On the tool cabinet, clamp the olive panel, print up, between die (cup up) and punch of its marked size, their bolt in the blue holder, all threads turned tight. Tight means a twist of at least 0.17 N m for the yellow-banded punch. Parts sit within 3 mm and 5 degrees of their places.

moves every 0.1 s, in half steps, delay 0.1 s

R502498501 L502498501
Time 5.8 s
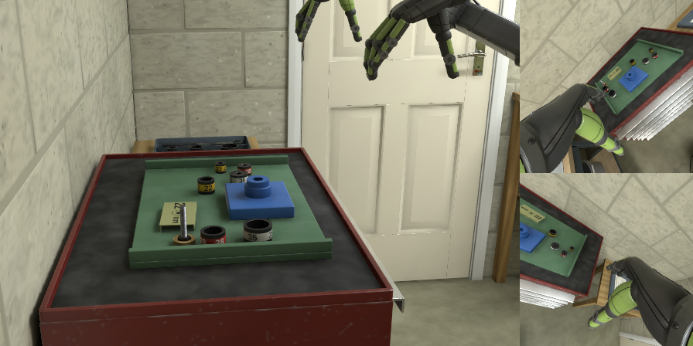C519 R539540591499600500400499507096t515488623i521606624m504606625r487607622l472604602e612529637 L558542485500600500600500492096t515512623i521394624m504394625r487393622l472396602e616532425

B503499499
B512496496
R501500503 L501498503 B524491492
B535487489
B543484487
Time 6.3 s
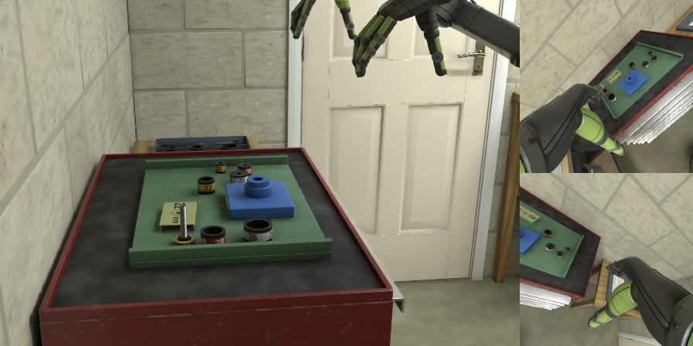C519 R535539596498600501400498509096t515488623i521606624m504606625r487607622l472604602e608529640 L552541489499600500600501491096t515512623i521394624m504394625r487393622l472396602e609532428

B548483485
B549482484
B546483485
B541485487
B534488489
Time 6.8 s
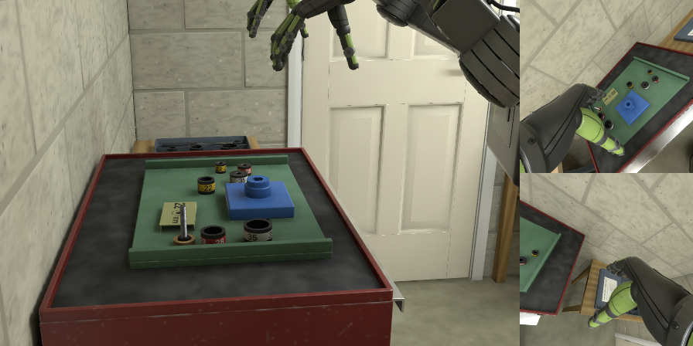C519 R509541618500600500401500515096t515488623i521606624m504606625r487607622l472604602e587529658 L520542511500600500599500485096t515512623i521394624m504394625r487393622l472396602e574532446

B524491492
B512495496
hold
hold
hold
